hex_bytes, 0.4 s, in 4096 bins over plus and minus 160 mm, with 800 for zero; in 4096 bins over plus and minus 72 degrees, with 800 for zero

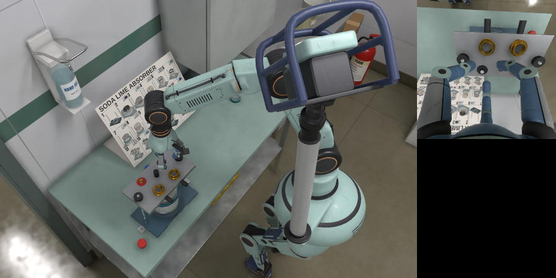R -138 1002 661, 0 100 -1, -92 0 -40, 45, tips 0 -31 146, 26 15 147, -27 16 147. Base. Camera 1283, 0 80 60, 100 0 0

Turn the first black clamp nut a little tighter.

6FD5D18BF8037FF48DAFC800800800800800800800800800800800800
